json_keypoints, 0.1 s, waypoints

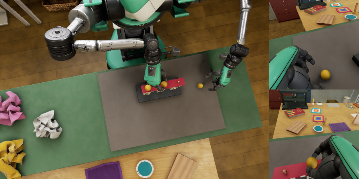R 488 40 1028, 25 45 -86, 87 -49 0, 13, tips 15 27 124, 15 66 125, 7 45 63, -10 43 56, -22 42 51. L 506 310 862, 1 -51 -86, -100 -1 -1, 35, tips 15 -12 124, 15 -81 125, 6 -43 74, -10 -40 66, -21 -39 60. Base. Camera 602 -119 1865, -13 3 -99, 19 98 0
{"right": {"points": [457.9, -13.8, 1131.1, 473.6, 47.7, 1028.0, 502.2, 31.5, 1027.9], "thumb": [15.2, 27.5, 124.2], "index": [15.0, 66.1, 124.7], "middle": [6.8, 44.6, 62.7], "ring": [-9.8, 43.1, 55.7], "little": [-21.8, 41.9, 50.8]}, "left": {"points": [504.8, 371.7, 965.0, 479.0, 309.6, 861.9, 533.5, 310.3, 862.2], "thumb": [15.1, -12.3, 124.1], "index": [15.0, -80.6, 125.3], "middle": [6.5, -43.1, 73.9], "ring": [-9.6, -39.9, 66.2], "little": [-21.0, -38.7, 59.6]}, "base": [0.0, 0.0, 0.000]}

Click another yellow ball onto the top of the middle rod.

{"right": {"points": [455.8, -16.0, 1129.9, 477.9, 42.0, 1026.6, 495.2, 32.0, 1026.7], "thumb": [15.5, 37.0, 121.8], "index": [16.3, 56.9, 122.4], "ring": [-9.9, 43.3, 55.5], "little": [-21.4, 41.9, 50.8]}, "left": {"points": [504.6, 371.3, 965.8, 479.1, 309.4, 862.6, 533.0, 310.1, 863.0], "thumb": [15.2, -12.4, 124.1], "index": [14.9, -79.9, 125.2], "middle": [6.5, -43.1, 74.0], "ring": [-9.6, -39.8, 66.2], "little": [-21.7, -39.5, 58.7]}, "base": [0.0, 0.4, 0.001]}
